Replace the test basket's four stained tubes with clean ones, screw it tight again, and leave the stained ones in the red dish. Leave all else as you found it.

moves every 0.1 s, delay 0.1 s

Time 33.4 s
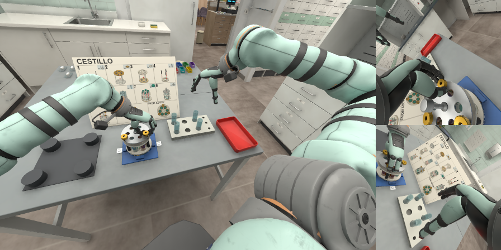C545 R519564350500600500427500569080t513490603i520589604m506590605e603531305 L468596330500600499406500466016t512474604i520445605m505445604e412558261

L499498498501451500500i500503499
L500498498501450500500t501493498i500505499m500503499
L500498498500450500500t501492498m500504499
L500498499500449500500
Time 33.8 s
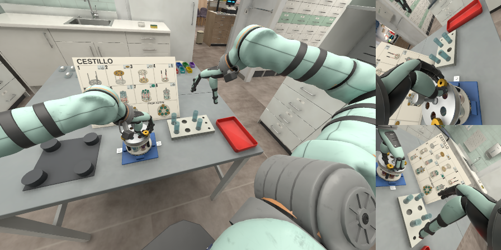C545 R519564351500600500427500569080t513490603i520589604m506590605e603531305 L468596330499600499452499412016t512473604i521445605m506445604e405548257

L500498499501449500500t501492498
L500498499501449500500
L500498499501449500500
L500498499500452501500
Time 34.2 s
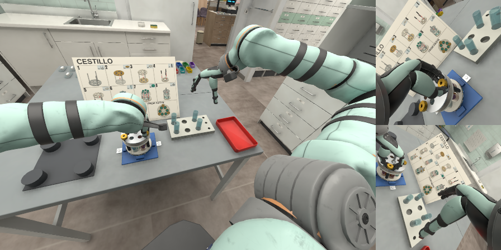C545 R519564351500600500427500569080t513490603i520589604m506590605e603531305 L468596330501600499527499404016t512474604i521445605m506445604e414536262

L499498499500470501500
hold
Lt501492498i499503499
hold
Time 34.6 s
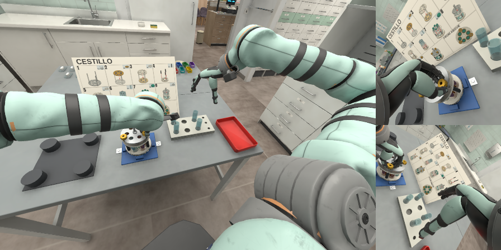C545 R519565350500600500427500569080t513490603i520589604m506590605e602531305 L467596330500600500560500420016t512474604i521446605m506446604e425530265

Lt501491497i499504499
Lt500495499i499503500m500502500
L500499499500501500500t500499500i500501500m500501500
L500499499500511500500t500501500i500499500m500499500
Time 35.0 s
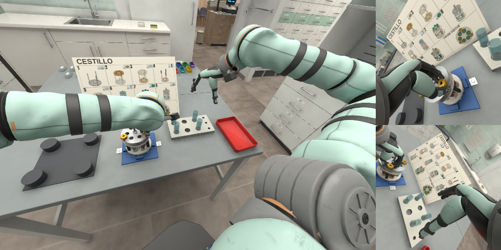C545 R519564350500600500427500569080t513490603i520589604m506590605e603531305 L468596330500600500559500419016t512474604i520445605m506446605e425530265

L499499498500531500500t500501500i500498500m500498500
L499499498500545499500m500498500
L499499498500550499500
L499499498500551500500
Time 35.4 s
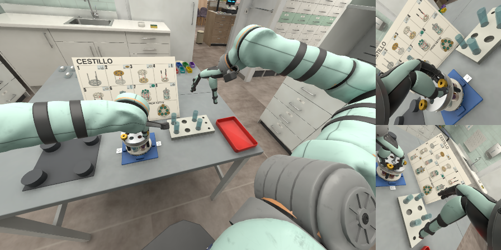C545 R519564350500600500427500569080t513490603i520589604m506590605e603531305 L468596330500600499514499401020t512476605i521444605m506444605e415536262

L499498499500551499500m500501500
L500498499500551499500
L500498499501551499500i500501500
L499498499500551498500
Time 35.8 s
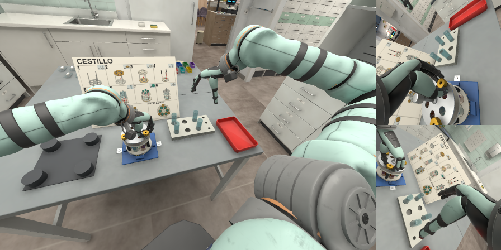C545 R519564350500600500427500569080t513490603i520589604m506590605e603531305 L468596330498600499441498420020t512476604i521443606m506444605e405547257

L500499499500551499500
L500499499501541499500i500501499m500501499
L501498498501521499500
Lm500501499
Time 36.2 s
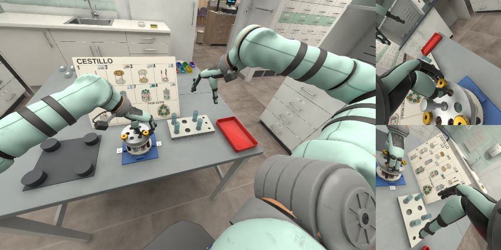C545 R519564350500600500427500569080t513490603i520589604m506590605e603531305 L468596330500600500404500472019t512476604i521444605m506444605e412557261

hold
hold
L499499499i499503501m500498501
hold
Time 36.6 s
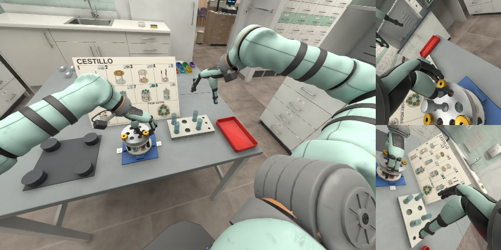C545 R519564350500600500427500569080t513490603i520589604m506590605e603531305 L468596330500600500403500474020t512476605i521444605m506444604e412557261

L499498499500499500500i500504500
L499498498500495500500t501496499i500501499m500501500
L499499498500478501500t501493498i499502498m500503499
L499499498500459501500t501495499i499501499m500502499
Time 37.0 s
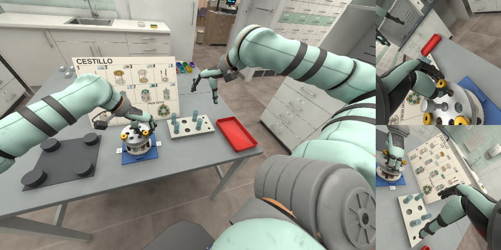C545 R519564350500600500427500569080t513490603i520589604m506590605e603531305 L467596330500600500406500466018t512475604i520445605m506443605e412557261

L500498498500451500500i499503499
L501498498501450499500t501496499i499504499m500502499
L501498498501450499500t501494499i499505499
L501498498500450500500t501493498m500503499
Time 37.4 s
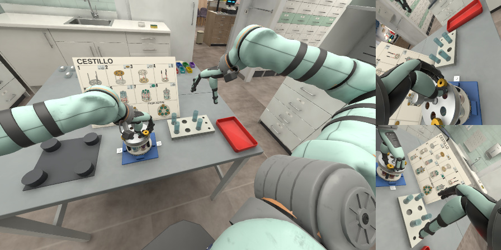C545 R519564350500600500427500569080t513490603i520589604m506590605e603531305 L468596330499600499453499412016t512473604i520445605m506444604e405547257

L500498499500449500500t501492498i499505499
L500498499501448500500i499506499
L500498499501449501500t502491498m499503500
L500498499500452501500e547478515
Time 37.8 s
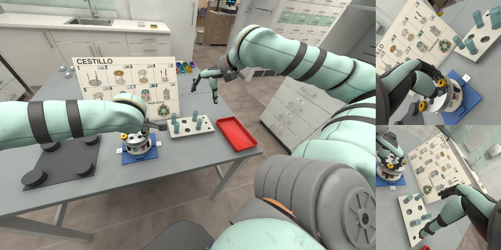C545 R519564351500600500427500569080t513490603i520589604m506590605e603531305 L468596330501600500527500404016t512473604i520445605m506445604e414534262

L499498499500470501500
L499498499
L499498498500498500500
Lt501491497i499504499
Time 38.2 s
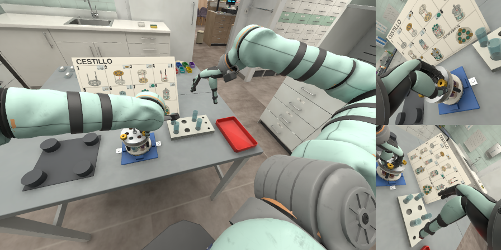C545 R519565350500600500427500569080t513490603i520589604m506590605e602531305 L467596330500600500560500420015t512474604i520446605m505446605e426528265

Li499505498
Lt501491497
L500499499500501500500t501495498i500503499m500501499
L499498499500502500500t500499500i500500501m500501500
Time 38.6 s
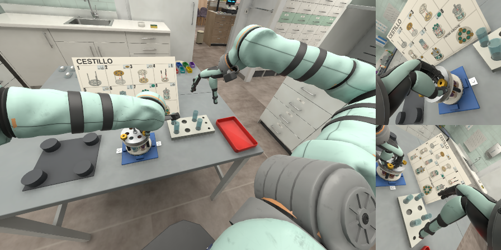C545 R519564350500600500427500569080t513490603i520589604m506590605e603531305 L468596330500600500560500420015t512473604i520446605m505446605e427528265

L499498499500511500500t500501500i500499500m500499500
L499499498500531500500t500501500i500498500m500498500
L499499498500545499500t500501500i500497500m500497500
L499499498500550499500i500498500
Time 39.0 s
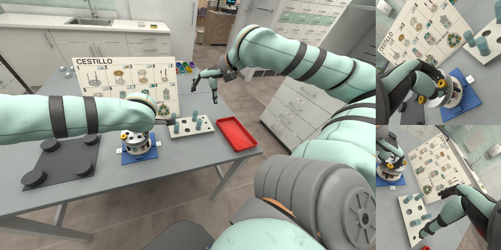C545 R519564350500600500427500569080t513490603i520589604m506590605e603531305 L467596330499600499532499405019t512476604i520444605m505444605e420530263

L499498498500551499500m500499500
L500498499500551499500t500502500m500501500
L500498499501551499500i500501500
L500498499501551499500
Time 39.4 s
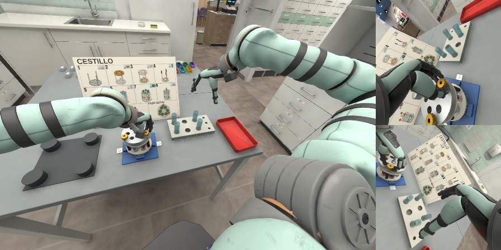C545 R519564350500600500427500569080t513490603i520589604m506590605e603531305 L468596330499600499458498409022t512477604i520442605m505443605e407542258

L499498499500551499500
L499499499500551499500
L500499499500542498500
L501498498500521498500
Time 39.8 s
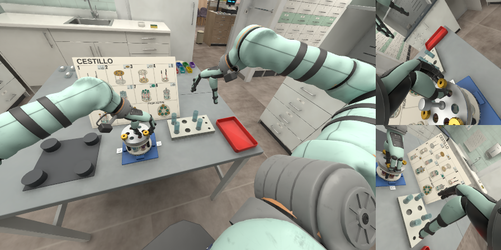C545 R519564350500600500427500569080t513490603i520589604m506590605e603531305 L467596330499600499407499463022t512478604i520443605m505444605e409554260

L501498498501505500500
Lm501500500
hold
L499499499500500500500t501495500i500505500m500504500
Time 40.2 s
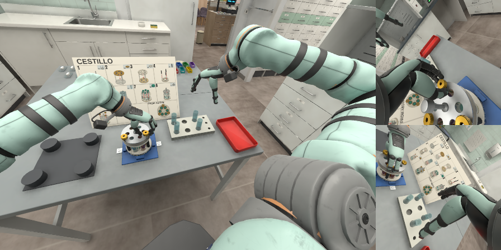C545 R519564350500600500427500569080t513490603i520589604m506590605e603531305 L468596330500600500404500474022t512478604i520443605m505444605e412556262

hold
Lt501498500i500503500m500499500
L499498498500499500500t501498499i499501499m500501499
L499498498500489500500t501493498i499503499m500503499
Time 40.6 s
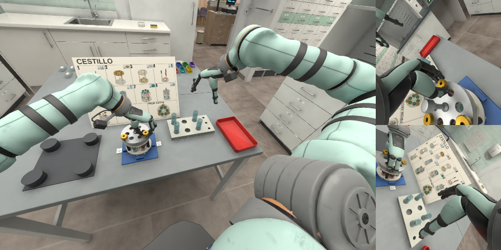C545 R519564350500600500427500569080t513490603i520589604m506590605e603531305 L467596330500600500404500474018t513476605i521446606m505444605e412556261

L500499499500469501500t500494498m500503499
L500498498500455501500i499504499
L500498497501450500500t500493498i499505498m500503499
L500498498501449499500
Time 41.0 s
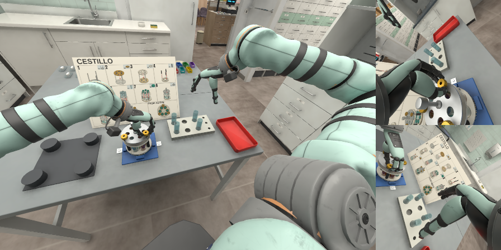C545 R519564350500600500427500569080t513490603i520589604m506590605e603531305 L468596330499600499428499430017t512474604i520445606m505445605e406551258

L500498498500449499500t502492498m500504498
L500498498500450500500
L500498499501450501500i499506499m500504499
L500498499501449501500
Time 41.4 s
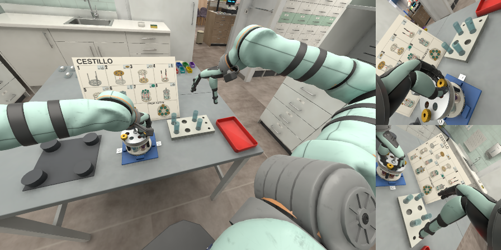C545 R519564350500600500427500569080t513490603i520589604m506590605e603531305 L468596330500600499497499400016t512474604i520446605m506446604e409536259

L500498499500448501500e549475516
L500498499500458501500
L500498499501479501500
hold
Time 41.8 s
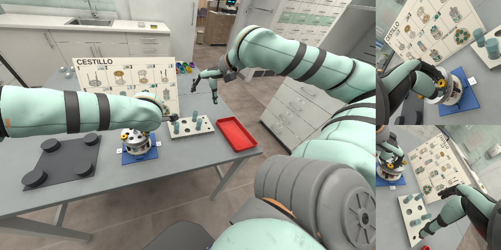C545 R519565351500600500427500569080t513490603i520589604m506590605e602531305 L467596331501600500558500419015t512474604i520447605m506446605e426526265

hold
hold
L500498498500501500500t501495498i499502499m500502499
L500498498499505500500t500499500i500501500m500501500
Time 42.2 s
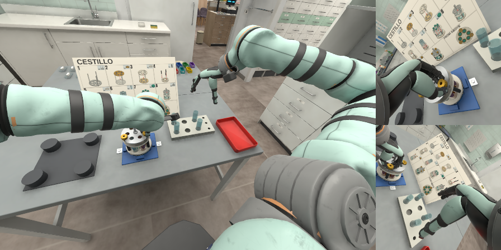C545 R519565351500600500427500569080t513490603i520589604m506590605e603531305 L468596330500600500560500420016t512475604i520447605m506447605e428526265

L499498499499523500500t500501500i500499500m500499500
L499498498500541500500t500501500i500499500m500498500
L499499498501549500500t500501500i500499500
L499499498500551499500i500499500
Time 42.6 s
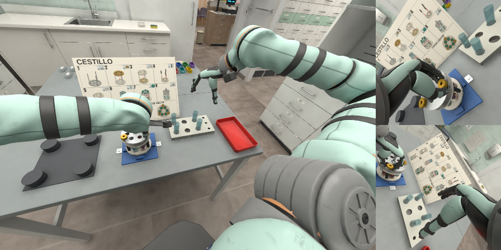C545 R519565350500600500427500569080t513490603i520589604m506590605e603531305 L468596330500600499521499402019t512476604i520445605m506445605e419530262

L500499498500551499500
L500498499500551499500
L500498499500551499500
L500498499500550499500
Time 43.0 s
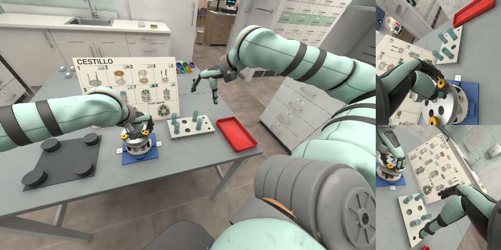C545 R519565351500600500427500569080t513490603i520589604m506590605e603531305 L468596330499600499447498415021t512477604i520443606m506444605e406541258

L499499499500550499500
L500499499501548499500
L501499498501530499500
L501499498500510499500
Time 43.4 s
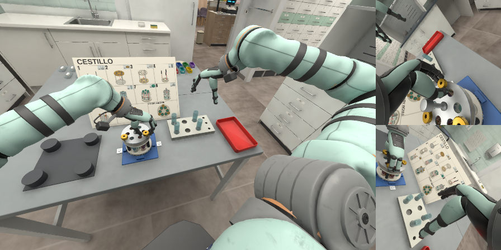C545 R519565350500600500427500569080t513490603i520589604m506590605e603531305 L468596330500600500404500470021t512477604i520443606m506444605e411554261

hold
L499498498t501501500m500499500
hold
hold
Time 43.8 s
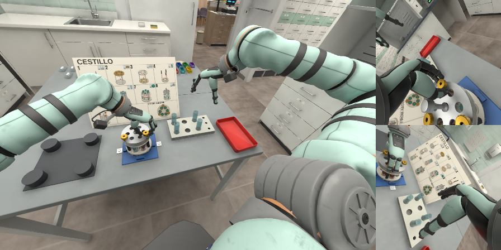C545 R519565350500600500427500569080t513490603i520589604m506590605e603531305 L468596331501600500403500474021t512477604i520444606m506443605e412556262

Lt500496500i500505500m500504500
hold
Lt500496500m500504500
L499498498500496501500t500498500i499502499m500500499
L499499498500477501500t501494498i499504498m500502498
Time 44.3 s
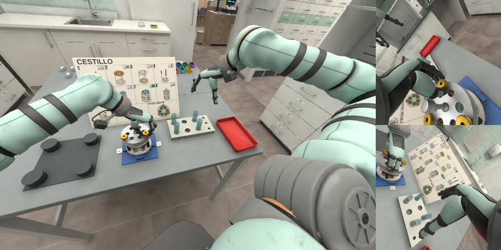C545 R519565350500600500427500569080t513490603i520589604m506590605e603531305 L468596331500600500404500474017t512476604i521446606m506446605e412555262

L499499498500458500500t501490497i499506498m499504498
L499498498501451500500
L500498498501450500500t501492498
L500498498501449500500m500504499
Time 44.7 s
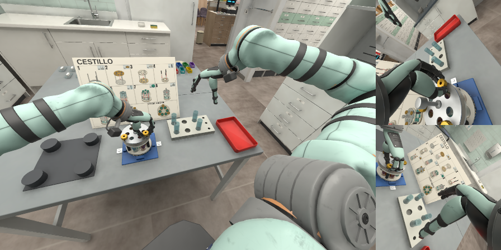C545 R519565350500600500427500569080t513490603i520589604m506590605e603531305 L467596331499600499430499429015t512474604i521446605m505446604e406548258

L500498499501449500500
L500498499501449500500
L500498499501449500500e537473514
L500498499501449500500
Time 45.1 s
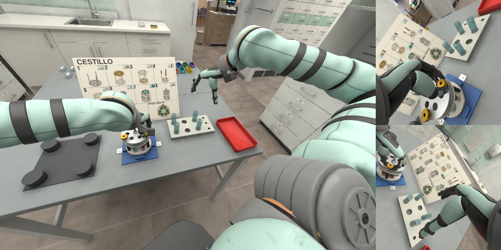C545 R519565351500600500427500569080t513490603i520589604m506590605e603531305 L468596330500600499499499400015t512474604i521447605m505446605e412533260

L500498499500453501500
L500498499500471501500
L499498498500489501500
L499498498500498501500
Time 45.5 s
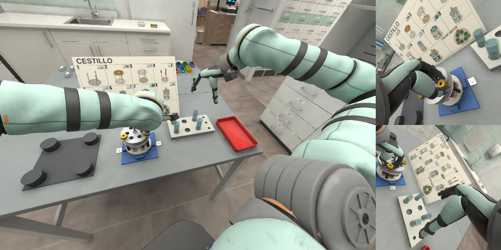C545 R519564350500600500427500569080t513490603i520589604m506590605e603531305 L468595330501600500558499419015t512475604i521447605m505446605e428524264

L499498498
Lt502493498i499504499m500502499
L499498498500501500500t500498500i500501500m500501500
L499498498500505500500t500501500i500499500m500499500
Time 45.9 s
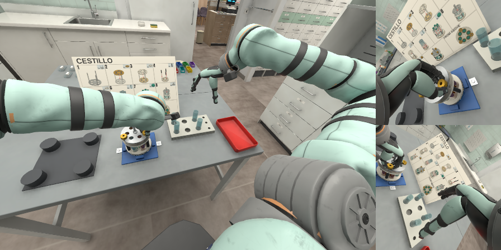C545 R519564350500600500427500569080t513490603i520589604m506590605e603531305 L468595330500600500560500420015t512475604i521447605m505446605e429524264

L499499499500523500500t500501500i500499500m500499500
L499499498500541500500t500502500i500498500m500498500
L499498498500549499500m500498500e458521487
L499498498500551499500
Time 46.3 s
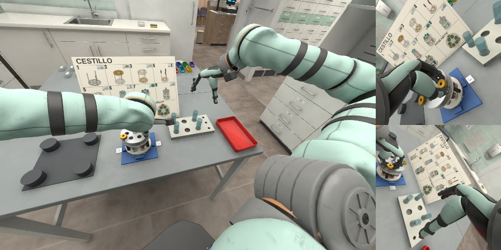C545 R519564350500600500427500569080t513490603i520589604m506590605e603531305 L467595330499600499530500405019t512477605i521445606m505445605e419528262

L500499498500551499500m500501500
L500499499500551499500m500501500
L500498500501551499500
L499498500501551499500
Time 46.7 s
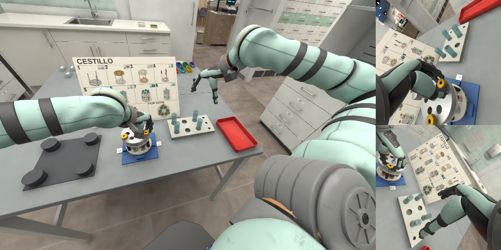C545 R519564350500600500427500569080t513490603i520589604m506590605e603531305 L468596330499600499456498410021t512478605i521444606m505444605e407539258

L499499499500551499500i500499500
L500499498500548498500
L501499498500530498500i499500499
Lm500499500
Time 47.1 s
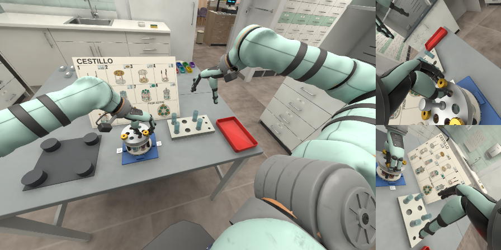C545 R519564350500600500427500569080t513490603i520589604m506590605e603531305 L467596330500600500406500465021t512478605i521443606m505444605e411553261

L500498498501501501500
hold
L500498498500500500500
hold
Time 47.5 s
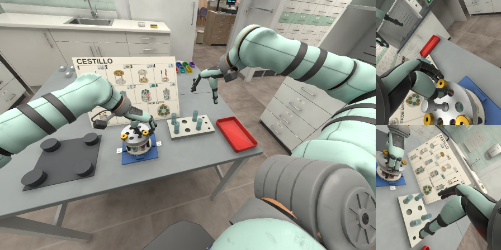C545 R519564350500600500427500569080t513490603i520589604m506590605e603531305 L467596330500600500403500474022t512478605i520443605m505444605e412554262

hold
Lt500497500i500501500m500502500
Lt500495500i500503500m500504500
L499498498500499500500m500504500
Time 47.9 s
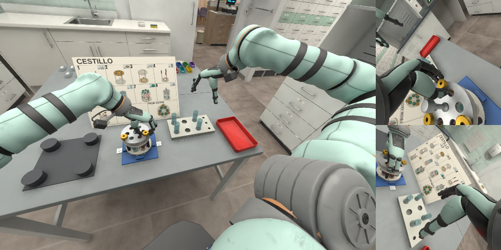C545 R519564350500600500427500569080t513490603i520589604m506590605e603531305 L468596330500600500403500474021t512477605i520444605m505444605e412554261

L499498499500495500500t501500500i500504500m500499500
L500498499500478501500t501497499i499500500m500501499
L500499498500459501500t501492498i499501500m500503499
L499499497501451500500t501488497i499503499m500505499
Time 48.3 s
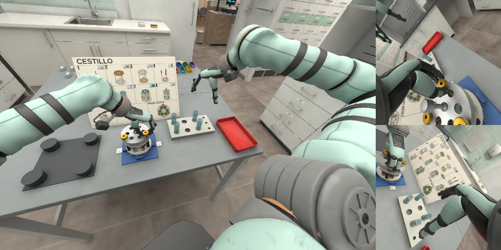C545 R519564350500600500427500569080t513490603i520589604m506590605e603531305 L467596330499600499409499459018t513476605i520446605m505445605e410553260

L500498497501450499500i499505499m500505499
L501498498500450499500i499506498m500505498
L501498499500449500500
L501498499500449501500
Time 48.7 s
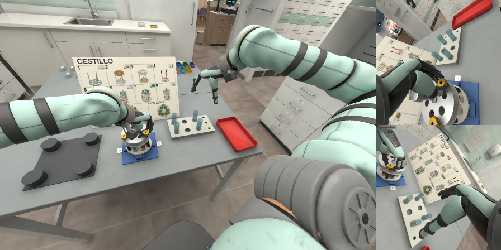C545 R519564350500600500427500569080t513490603i520589604m506590605e603531305 L468596330500600499461499408015t512473604i520445605m505446605e407537258

L501498499501449501500
L500498499501449501500e548475515
L500498499500452501500
L500497499500470501500
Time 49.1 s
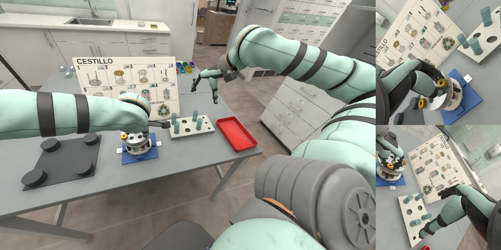C545 R519564350500600500427500569080t513490603i520589604m506590605e603531305 L468596330501600500536499407015t512474604i520445605m505447605e423524263

L500498499500489501500
L499498499500498501500
hold
Lt502492498i500503499m500503499
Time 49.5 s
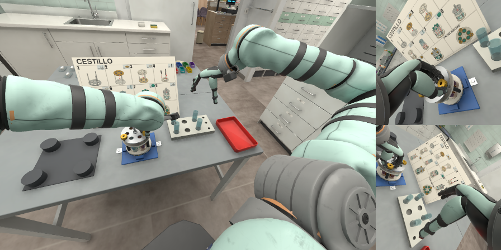C545 R519564350500600500427500569080t513490603i520589604m506590605e603531305 L468596330500600500560500420015t511474605i520446605m505447605e431522264

L500498499500501500500t500497500i500501500m500501500
L500498499500505500500t500501500i500499500m500499500
L499498499500523500500t500501500m500498500
L499499498500541500500t500501500i500498500m500498500
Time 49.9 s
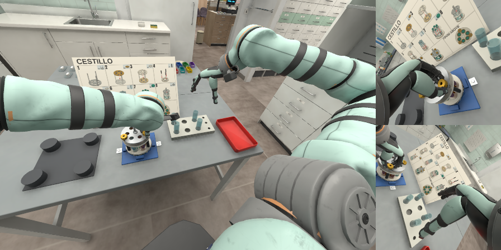C545 R519564350500600500427500569080t513490603i520589604m506590605e603531305 L468596330500600500557500418017t511475605i520445605m505446605e430522264

L499499498500549500500t500501500m500498500
L499499498500551499500i499500500
L499499498500551499500t500502500i500501500
L499498499500551499500
